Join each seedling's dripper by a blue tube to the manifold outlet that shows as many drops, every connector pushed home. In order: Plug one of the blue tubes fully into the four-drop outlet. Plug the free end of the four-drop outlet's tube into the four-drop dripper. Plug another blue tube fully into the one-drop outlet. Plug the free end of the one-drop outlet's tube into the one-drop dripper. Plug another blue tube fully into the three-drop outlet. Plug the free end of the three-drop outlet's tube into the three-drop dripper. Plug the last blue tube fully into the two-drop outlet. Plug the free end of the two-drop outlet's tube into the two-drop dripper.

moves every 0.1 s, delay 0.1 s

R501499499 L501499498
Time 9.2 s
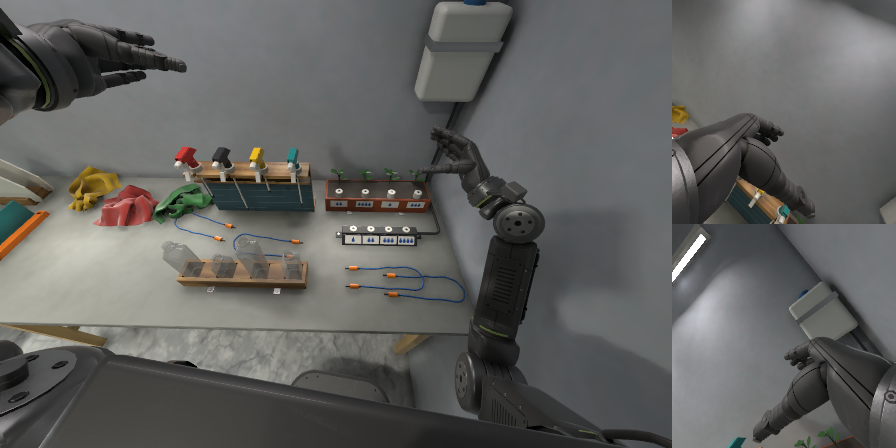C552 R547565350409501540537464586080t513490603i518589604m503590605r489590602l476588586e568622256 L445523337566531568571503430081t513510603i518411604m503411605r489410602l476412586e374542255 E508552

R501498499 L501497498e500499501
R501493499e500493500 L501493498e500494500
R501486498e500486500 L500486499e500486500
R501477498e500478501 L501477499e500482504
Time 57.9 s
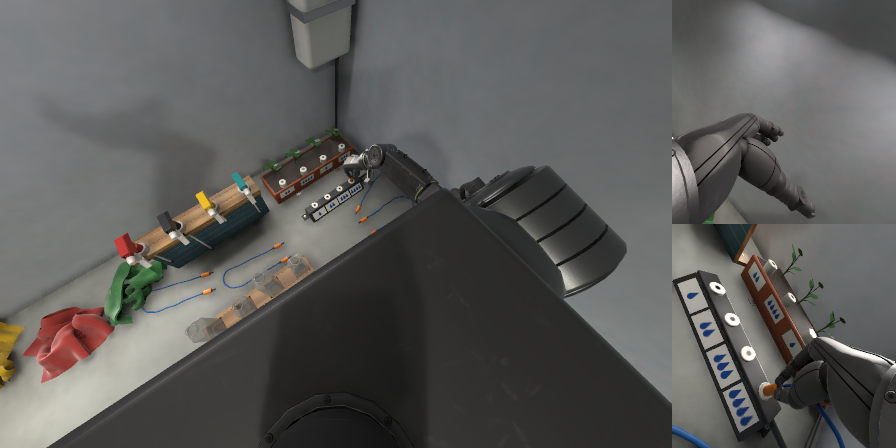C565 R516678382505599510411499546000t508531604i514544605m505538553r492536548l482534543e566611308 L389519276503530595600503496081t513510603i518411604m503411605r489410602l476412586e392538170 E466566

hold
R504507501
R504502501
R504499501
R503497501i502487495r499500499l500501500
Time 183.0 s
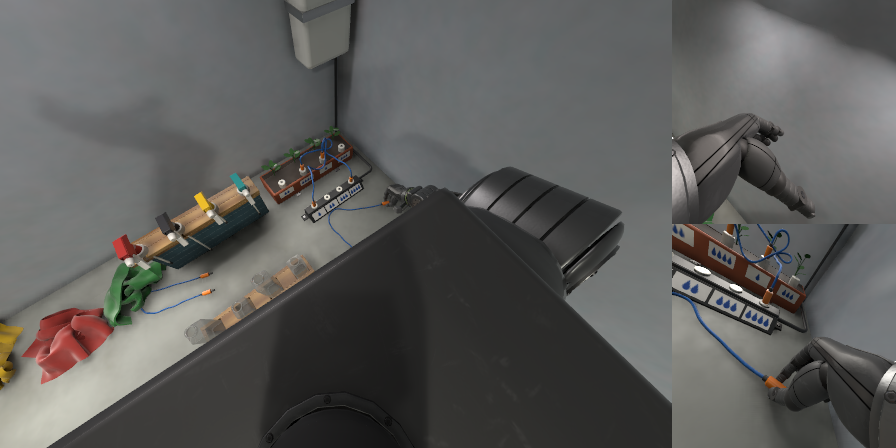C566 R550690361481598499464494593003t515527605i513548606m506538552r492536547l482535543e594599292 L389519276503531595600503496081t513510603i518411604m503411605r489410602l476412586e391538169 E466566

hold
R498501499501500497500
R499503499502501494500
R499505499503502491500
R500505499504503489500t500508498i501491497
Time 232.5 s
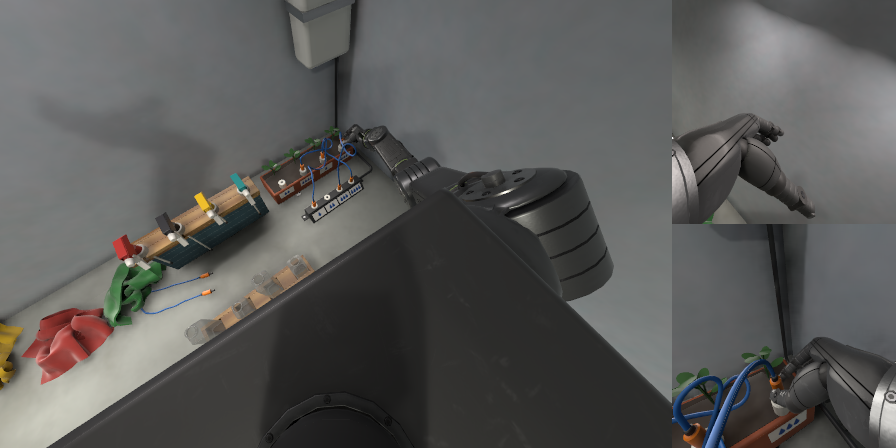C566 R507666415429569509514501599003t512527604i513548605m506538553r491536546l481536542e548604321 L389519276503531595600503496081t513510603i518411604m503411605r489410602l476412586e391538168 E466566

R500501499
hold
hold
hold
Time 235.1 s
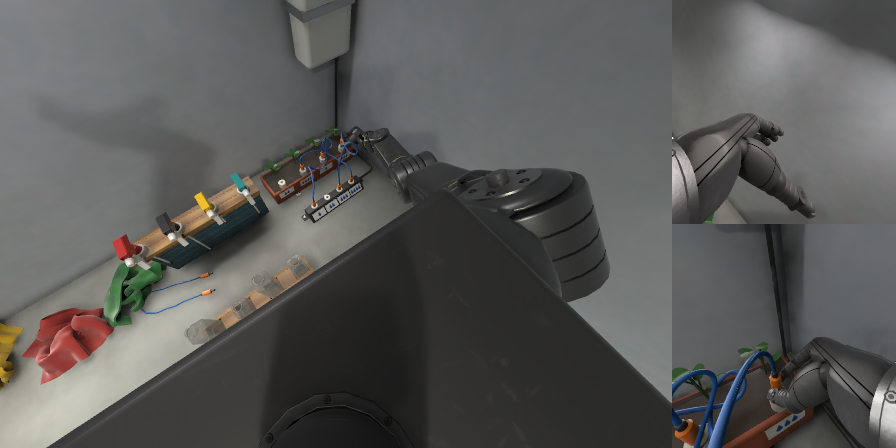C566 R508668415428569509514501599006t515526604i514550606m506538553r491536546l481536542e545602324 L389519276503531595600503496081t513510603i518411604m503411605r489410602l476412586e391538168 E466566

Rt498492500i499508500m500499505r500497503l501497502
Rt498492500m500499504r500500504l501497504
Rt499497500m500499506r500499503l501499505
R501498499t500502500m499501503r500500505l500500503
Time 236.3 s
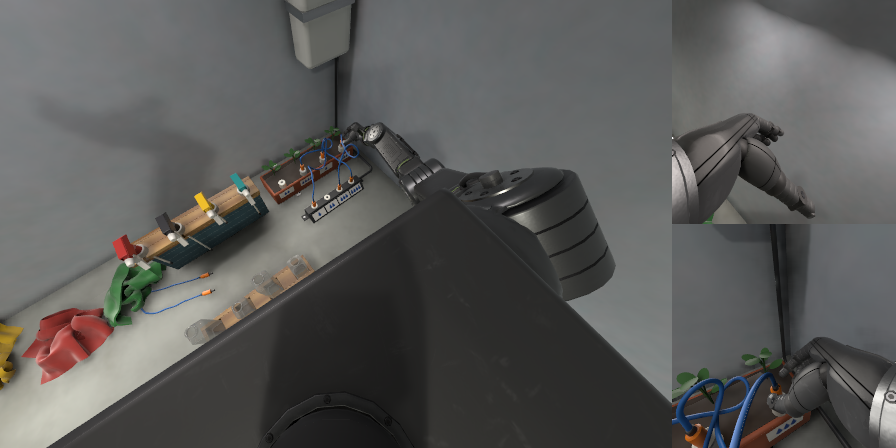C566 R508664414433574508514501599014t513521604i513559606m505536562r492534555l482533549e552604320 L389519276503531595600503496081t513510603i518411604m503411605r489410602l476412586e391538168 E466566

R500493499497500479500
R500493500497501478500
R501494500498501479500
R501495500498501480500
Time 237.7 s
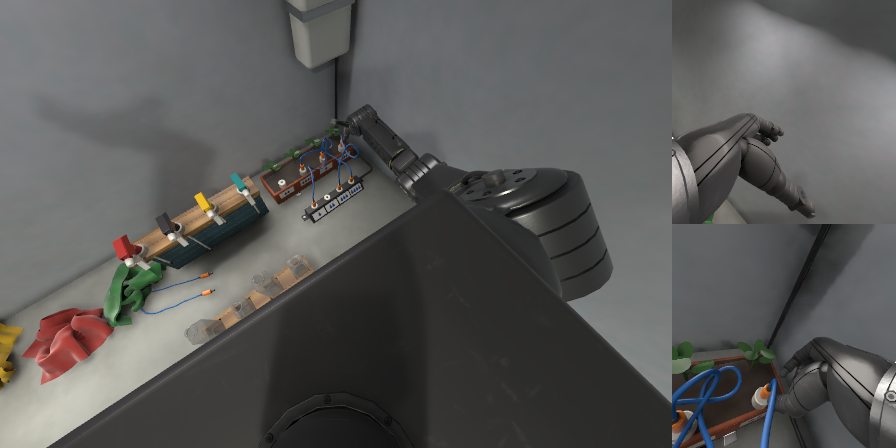C566 R509661414473596504515500599014t513521604i513558606m505536562r492534555l482533550e549603322 L389519276503531595600503496081t513510603i518411604m503411605r489410602l476412586e391538168 E466566

R495500496i500499500m500501500r500500501
R497500496t500504500i500497500m500500499r500500499l500500499
Rm500500497r500500497l501500498
Rt500500501i500500501m500500501r500499500l500500501
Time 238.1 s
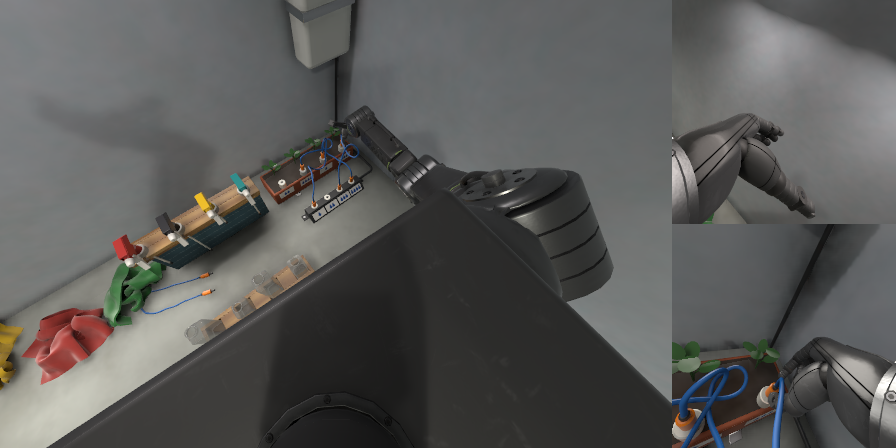C566 R507661413472596504515500599008t513524604i513553605m505537561r492534555l482533549e549604322 L389519276503531595600503496081t513510603i518411604m503411605r489410602l476412586e392538168 E466566

Rt500501500i500499500m500500501r500500501l500500501
Rt501504499i501495499m500500499r500501499l500500499
Rt500504500i500496500m500500501r500500501l501500500
Rt500503501i500497501r500500501
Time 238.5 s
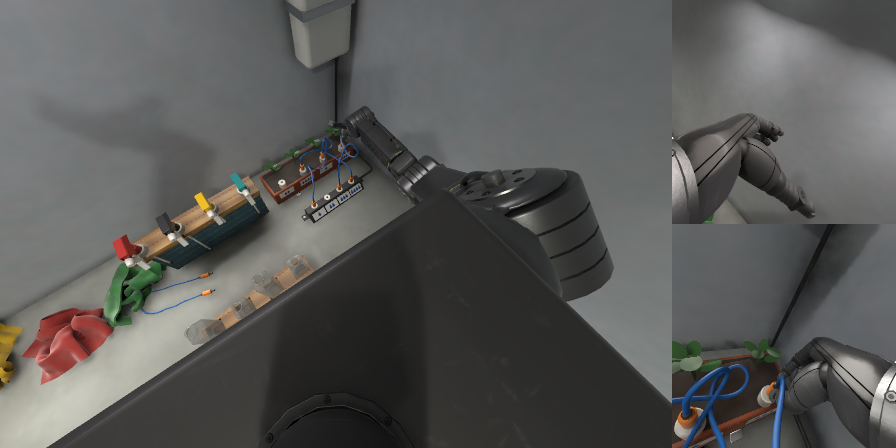C566 R507661413472596504515500599002t513528604i514549605m505537561r492534554l482533549e549604322 L389519276503531595600503496081t513510603i518411604m503411605r489410602l476412586e391538168 E466566

Rt500502501i500498501l500500501
Rt500504500i501495500
Rt500506500i501494500
Ri500498500
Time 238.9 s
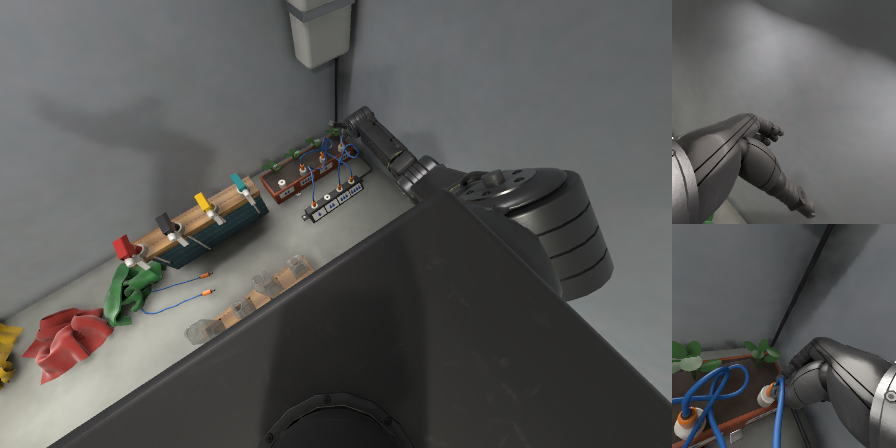C566 R507661413472596504515500599000t513530605i514547606m505537562r492534555l482533550e549604322 L389519276503531595600503496081t513510603i518411604m503411605r489410602l476412586e391538168 E466566

Rt500504498i501494498
Rt500509497i501490497m500500497r500500498l500500498
Rl501500498
Rr500500497
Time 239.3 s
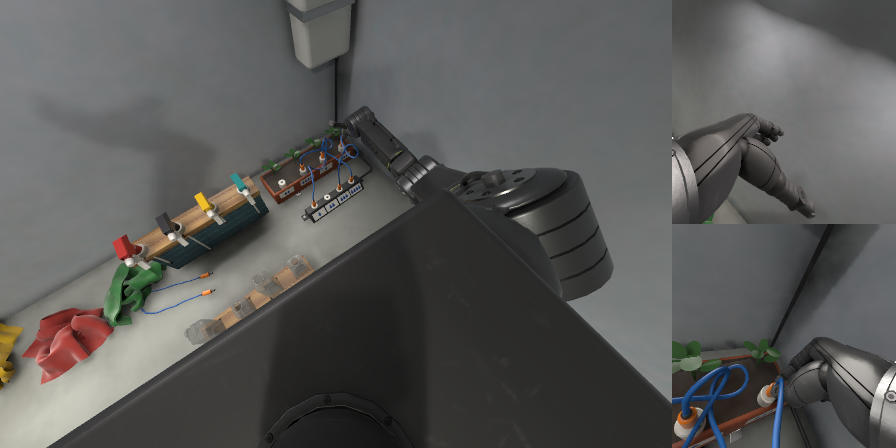C566 R507661413472596504515500599000t513531605i514546606m505537560r492534554l482533548e549604322 L389519276503531595600503496081t513510603i518411604m503411605r489410602l476412586e391538168 E466566

Rm500500497l501501498
Rr500500498l500500498
Rm500500497r500500498l500500498
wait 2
R501501501
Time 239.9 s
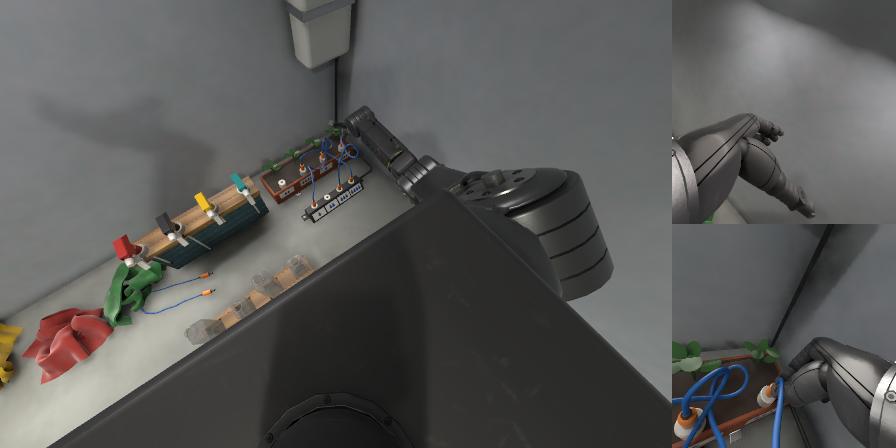C566 R507661413472596504515500599000t513531605i514546606m505537556r492534551l482533546e549604322 L389519276503531595600503496081t513510603i518411604m503411605r489410602l476412586e391538168 E466566

R501501503r500501499l500501499
R501503504
R500504503
R500506502
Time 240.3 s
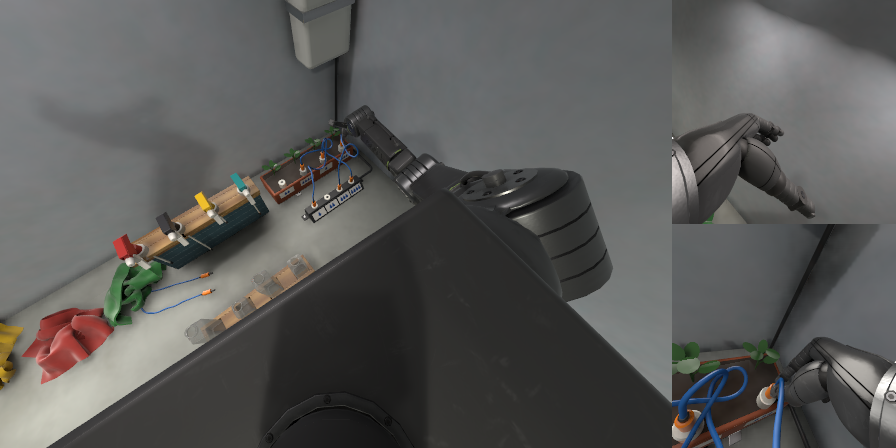C566 R507661414472596504514500599000t513531605i514545606m505537556r492534550l482534545e548603323 L389519276503531595600503496081t513510603i518411604m503411605r489410602l476412586e391538169 E466566

R501508501
hold
hold
hold
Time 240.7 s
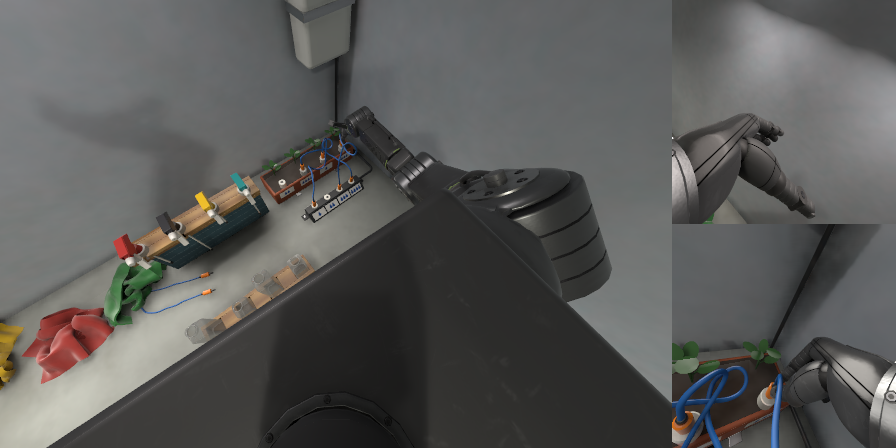C566 R507663415472596504515500599000t512531605i514545606m505537556r492534550l482534545e547603324 L389519276503531595600503496081t513510603i518411604m503411605r489410602l476412586e391538169 E466566

hold
hold
R501505500t501511497i502490497
R502507500t502515495i503485494m500501499r500501499
R502510500t502517494i503484493m500500498r500501498l500501499
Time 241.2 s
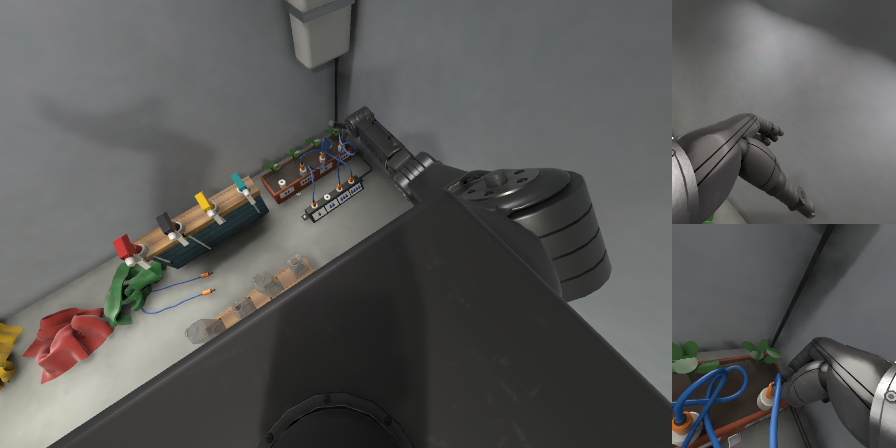C566 R507663415472596504515500599000t512531605i514544606m505537556r492535550l482534545e547603324 L389519276503531595600503496081t513510603i518411604m503411605r489410602l476412586e391538169 E466566

R502513500m500500498
R501515500m500500498r500501498l500501499
R501516500t501515495i502487495l500500499
Rt501511497i502491497r499500500
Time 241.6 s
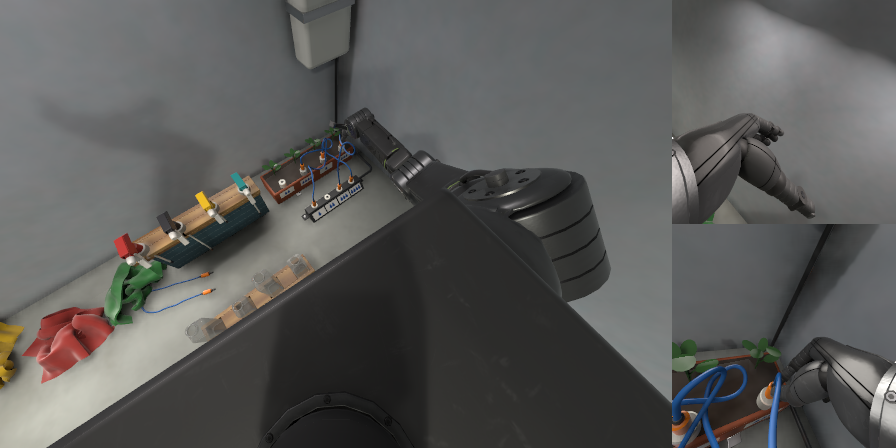C565 R507664416472596505514499599000t512531605i514544605m505537554r492536548l482535544e546602325 L389519276503530595600503496081t513510603i518411604m503411605r489410602l476412586e391538170 E466566

Rt502512496i502490496m500500501r500499501l500499501
R500512499t501511497m500500502r500499502
hold
hold
Ri501490497m500500502r500500501l501500501
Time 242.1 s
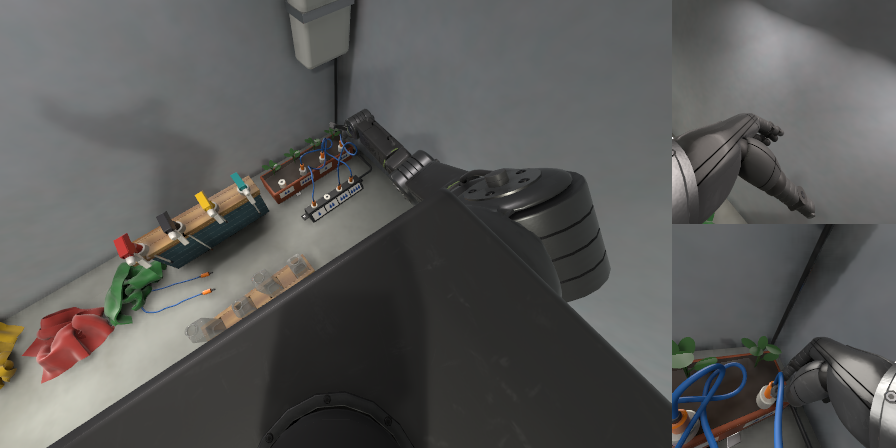C565 R507664416472596505514499599000t512531605i514544606m505537555r492535549l481534544e545602325 L389519276503530595600503496081t513510603i518411604m503411605r489410602l476412586e391538170 E466566

hold
R499508500
R499504499
R499501499
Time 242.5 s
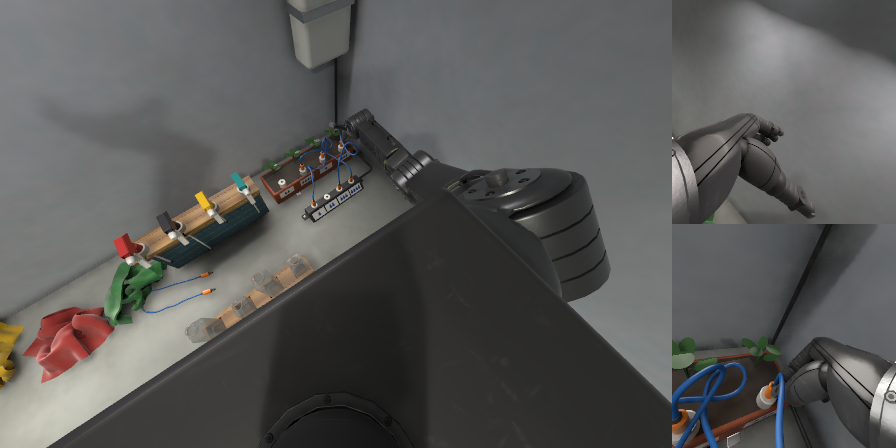C565 R507664416472596505514500599000t512531605i514544606m505537557r492535550l482534545e545602325 L389519276503531595600503496081t513510603i518411604m503411605r489410602l476412586e391538170 E466566

R499498499
Rt501505498i501496498m500499501r500500501l500500501
Rt501495499i499508500m500499504r500498503l500500502
R500499499t501488499i498518500m500500505r500498503l500500503
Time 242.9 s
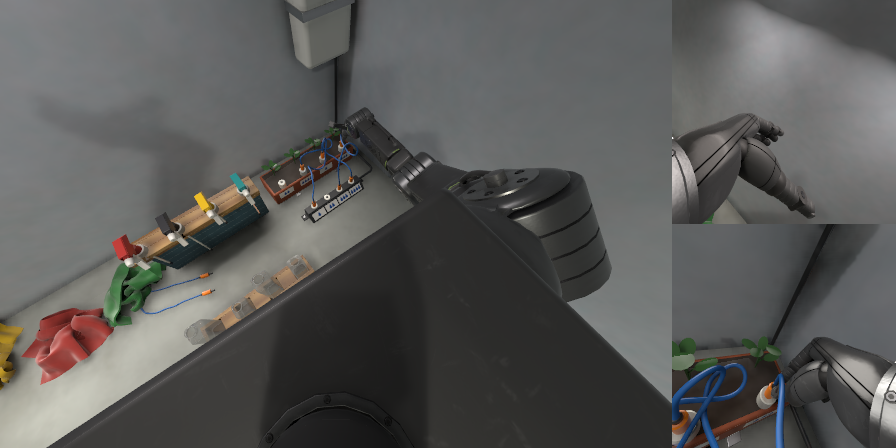C566 R507664414473596504515500599000t511530605i514546606m505536558r492534551l482534546e546603323 L389519276503531595600503496081t513510603i518411604m503411605r489410602l476412586e391538168 E466566

Rt501487500i499516499m500500504r500499503
hold
Rt500496500i500503499l500500501
Rr500500501
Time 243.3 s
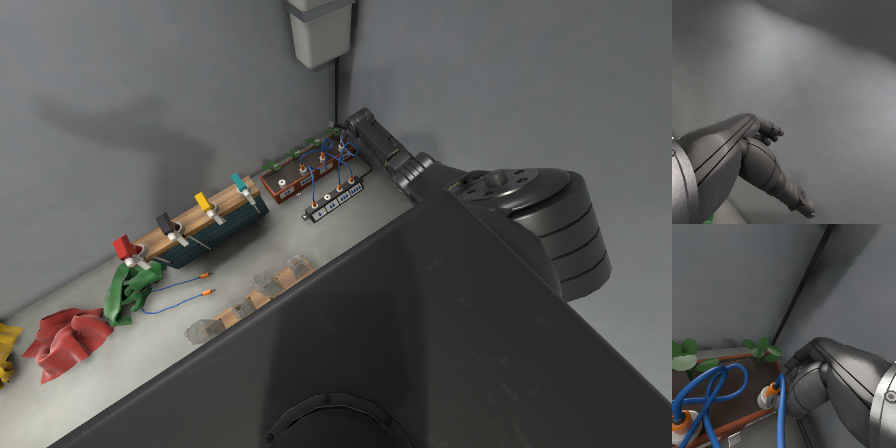C566 R507664414472596504515500599018t512518605i513561605m505536562r492533554l482534549e547603323 L389519276503531595600503496081t513510603i518411604m503411605r489410602l476412586e391538168 E466566

Rr500500501
Rl500499501
R501498499
R503495499
R506491499
R510483498e516498500
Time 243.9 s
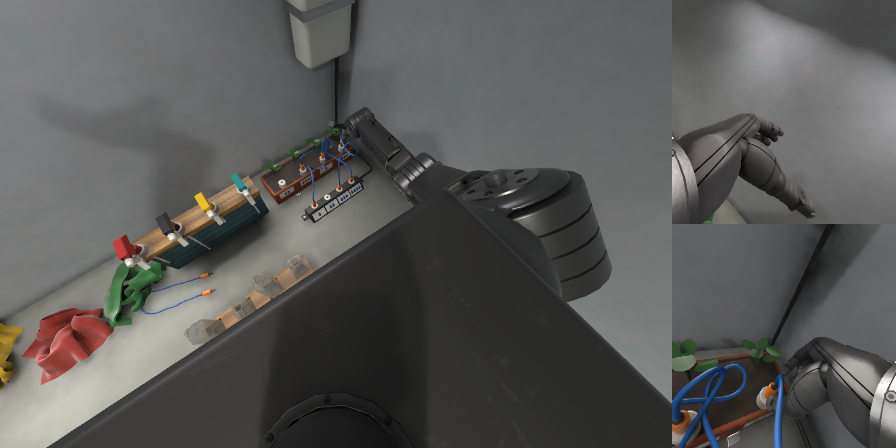C566 R508663414473596504515500599018t512518604i513561605m505536562r492533555l482533550e548603323 L389519276503531595600503496081t513510603i518411604m503411605r489410602l476412586e392538168 E466566

R513474497
R511459493501498500500
R508446489503497500500
R505438484505495500500
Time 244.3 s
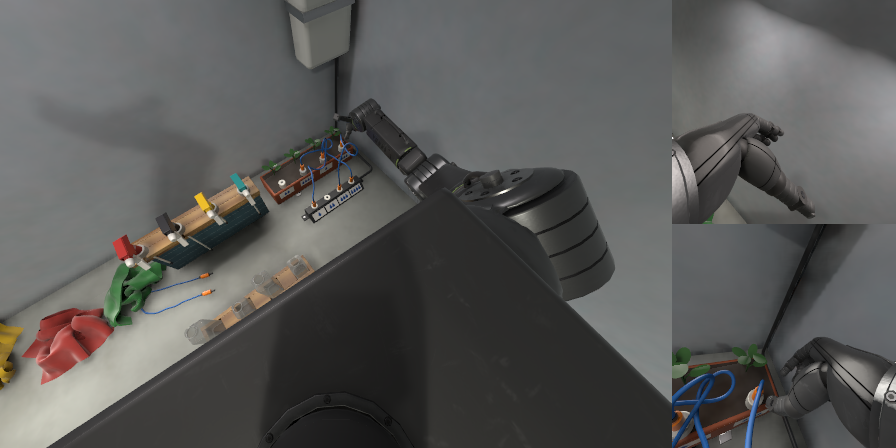C566 R511651413473596505513499599018t512518604i513561605m505536562r492533555l482533550e557602321 L389519276503531595600503496081t513510603i518411604m503411605r489410602l476412586e392538168 E466566

R505436478507494501500
R506440470509492501500
R508446462511490502500
R510456452513488502500
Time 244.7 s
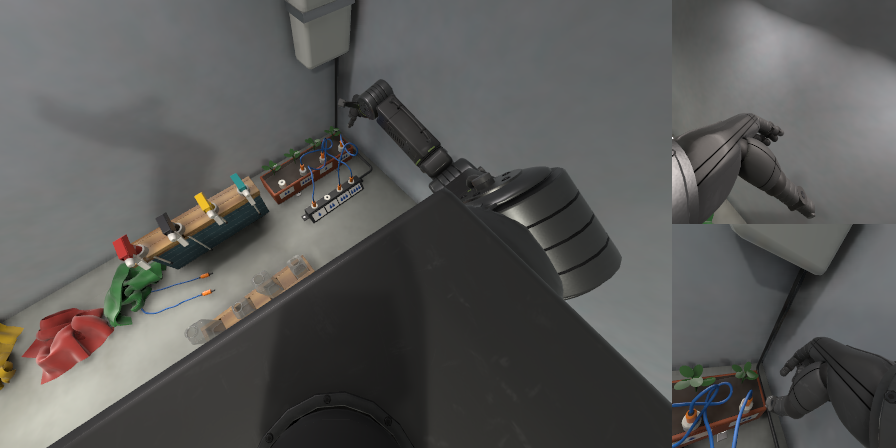C566 R513631404471595512506489599018t512518604i513561605m505536562r492533555l482533550e571601316 L389519276503531595600503496081t513510603i518411604m503411605r489410602l476412586e392538168 E466566

R512466443514487503500
R512479437514486504500
R512489433514486505500
R511499432514486506500
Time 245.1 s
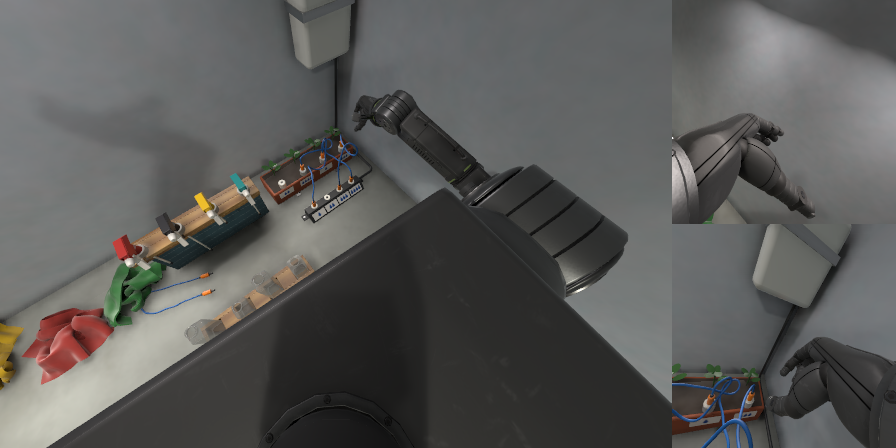C566 R516622388467592522493475596018t512518604i513561605m505536562r492533555l482533550e584600306 L389519276503531595600503496081t513510603i518411604m503411605r489410602l476412586e391538168 E466566

R511504432513487506500
R510507435511489506500e526497432
R509508440509491505500e519495436
R506506453e512496450
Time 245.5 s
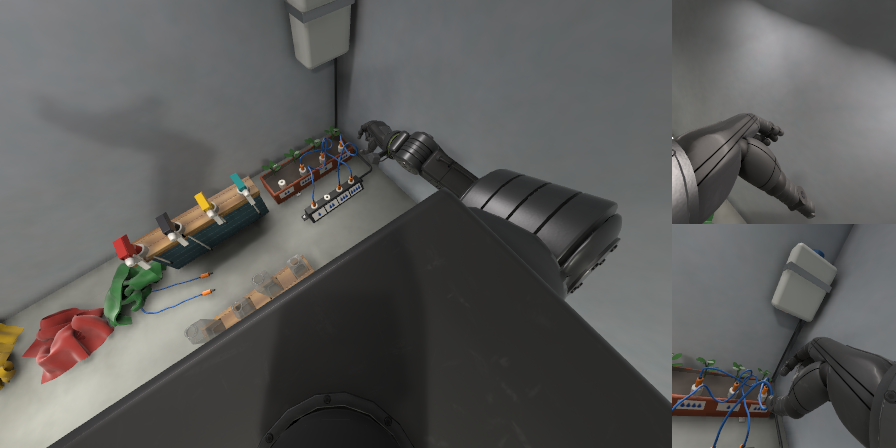C566 R519623365456585530481459589018t512518604i513561605m505536562r492533555l482533550e598600279 L389519276503531595600503496081t513510603i518411604m503411605r489410602l476412586e391538169 E466566

R504504467503497502500e506497465
R502502482
hold
hold
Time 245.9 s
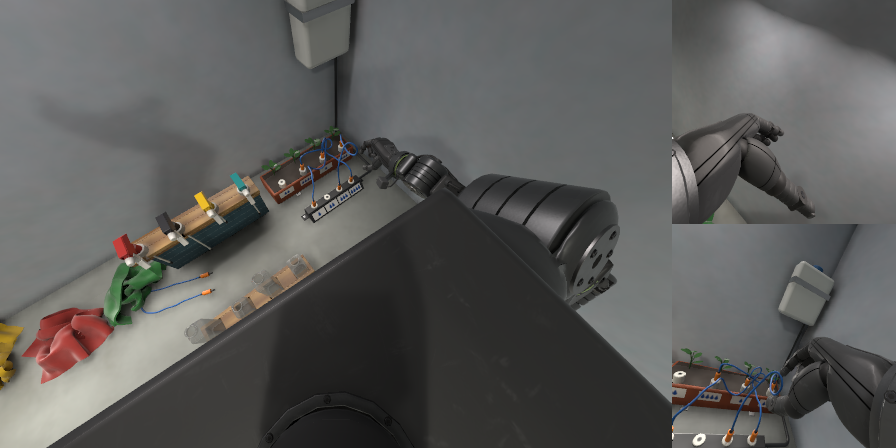C566 R520624356454583531480456588018t512518604i513561605m505536562r492533555l482533550e599599270 L389519276503531595600503496081t513510603i518411604m503411605r489410602l476412586e391539169 E466566

hold
hold
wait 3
R500500500
hold
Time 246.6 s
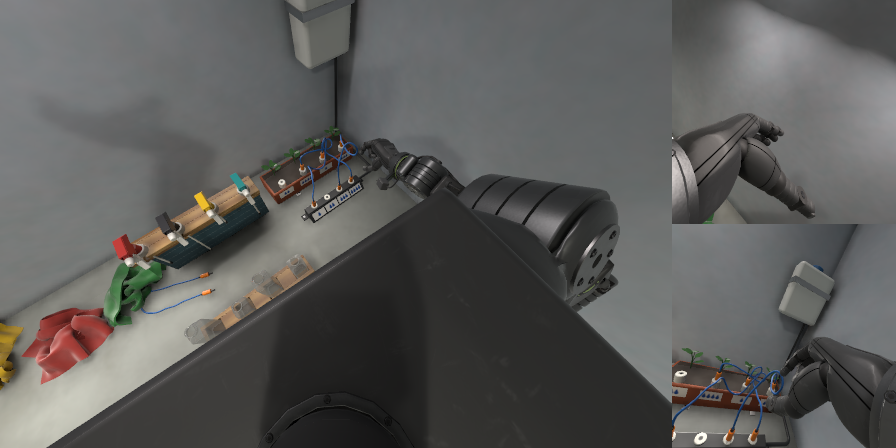C566 R520624356454583531480456588018t512518604i513561605m505536562r492533555l482533550e599599270 L389519276503531595600503496081t513510603i518411604m503411605r489410602l476412586e391539169 E466566

hold
R501500500
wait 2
B500502500
B500507500
B499514500
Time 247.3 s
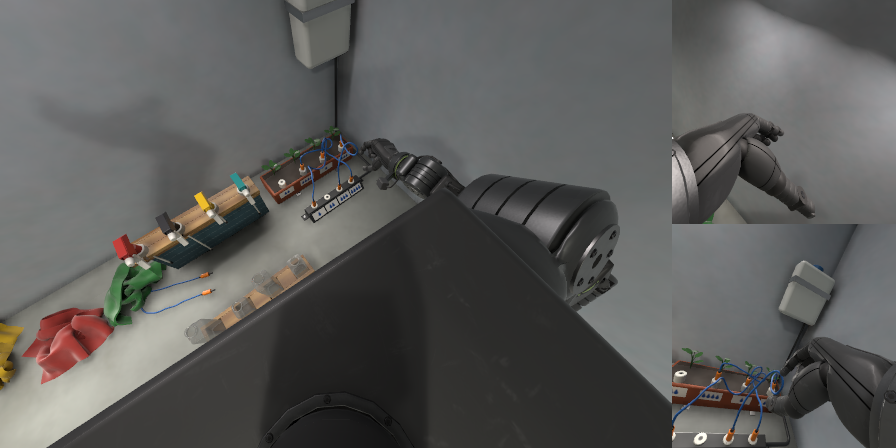C566 R520624356454583531480456588018t512518604i513561605m505536562r492533555l482533550e599599270 L389519276503531595600503496081t513510603i518411604m503411605r489410602l476412586e391539169 E466566

B499522500
B498529500
B498536500
B497543500
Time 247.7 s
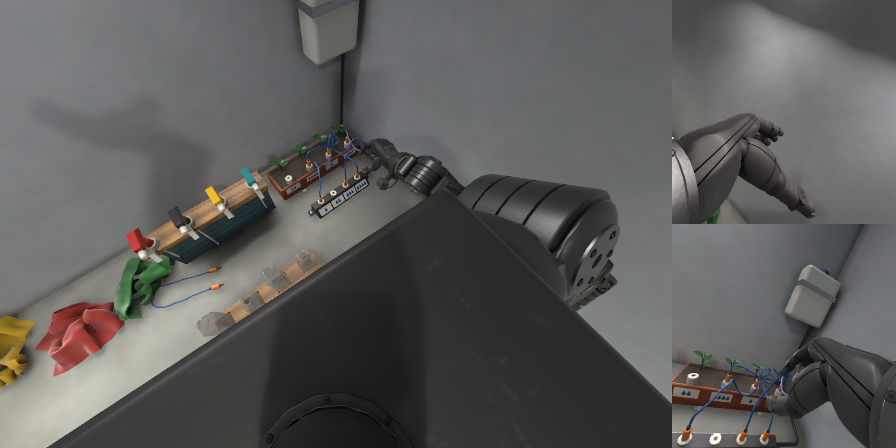C566 R520624356454583531480456588018t512518604i513561605m505536562r492533555l482533550e600599271 L389519276503531595600503496081t513510603i518411604m503411605r489410602l476412586e392538169 E466566

B497549500
B497554500
B497558500
B497562500
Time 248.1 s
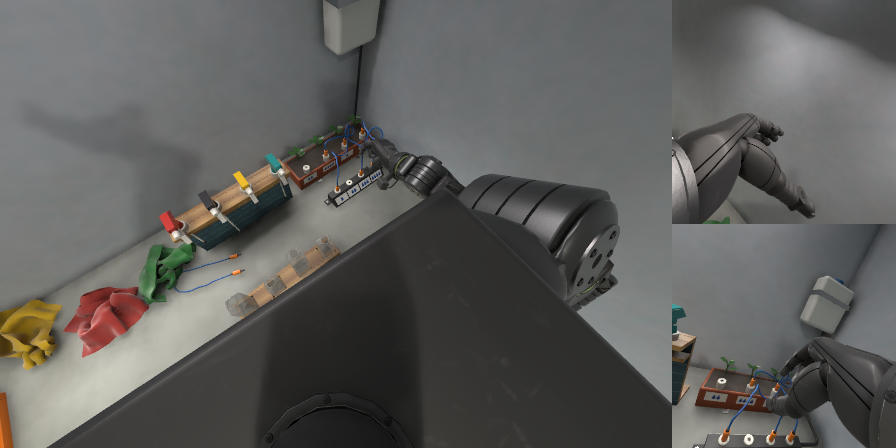C566 R520624356454583531480456588018t512518604i513561605m505536562r492533555l482533550e599599270 L389519276503531595600504496081t513510603i518411604m503411605r489410602l476412586e390539169 E466566

B496565500
B496567500
B496569501
B496569501
